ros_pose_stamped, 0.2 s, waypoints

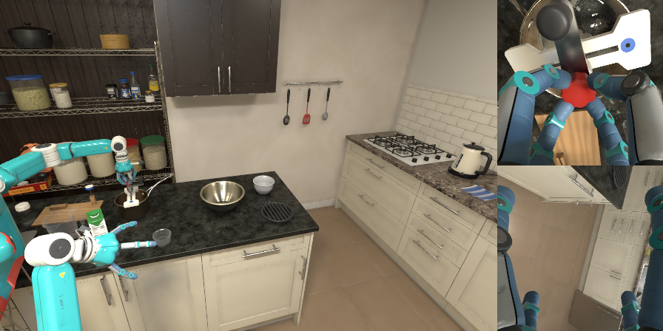R 462 -119 343, 69 38 -61, 70 -55 45, 126, tips 0 -73 123, 72 0 123, 0 72 123, -72 0 123. L 460 573 200, 1 0 -100, 43 -90 1, 21, tips 0 17 123, 19 0 122, 0 -17 122, -15 0 123. Base. Camera 509 -753 886, 40 80 -44, 90 -44 1
right_pose: {position: {x: 0.4618, y: -0.1190, z: 0.3426}, orientation: {x: 0.763, y: 0.473, z: 0.439, w: 0.024}}
right_gripper: {position: 0.1261}
right_thumb: {thumb_x: 0.0000, thumb_y: -0.0726, thumb_z: 0.1232}
right_index: {index_x: 0.0724, index_y: 0.0000, index_z: 0.1233}
right_middle: {middle_x: 0.0000, middle_y: 0.0724, middle_z: 0.1233}
right_ring: {ring_x: -0.0724, ring_y: 0.0000, ring_z: 0.1233}
left_pose: {position: {x: 0.4602, y: 0.5733, z: 0.1995}, orientation: {x: 0.976, y: 0.219, z: 0.007, w: 0.001}}
left_gripper: {position: 0.0207}
left_thumb: {thumb_x: 0.0000, thumb_y: 0.0172, thumb_z: 0.1227}
left_index: {index_x: 0.0193, index_y: 0.0000, index_z: 0.1223}
left_middle: {middle_x: 0.0000, middle_y: -0.0170, middle_z: 0.1221}
left_ring: {ring_x: -0.0149, ring_y: 0.0000, ring_z: 0.1227}
base: {forward: 0.0000, left: 0.0000, turn_left: 0.000}

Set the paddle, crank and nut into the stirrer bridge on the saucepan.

right_pose: {position: {x: 0.4616, y: -0.1192, z: 0.3426}, orientation: {x: 0.763, y: 0.473, z: 0.439, w: 0.024}}
left_pose: {position: {x: 0.4603, y: 0.5725, z: 0.1879}, orientation: {x: 0.976, y: 0.220, z: 0.009, w: 0.002}}
left_gripper: {position: 0.0062}
left_thumb: {thumb_x: 0.0010, thumb_y: -0.0118, thumb_z: 0.1018}
left_index: {index_x: -0.0201, index_y: 0.0020, index_z: 0.0894}
left_middle: {middle_x: 0.0040, middle_y: 0.0190, middle_z: 0.0931}
left_ring: {ring_x: 0.0201, ring_y: 0.0030, ring_z: 0.0947}
base: {forward: -0.0002, left: 0.0000, turn_left: 0.000}
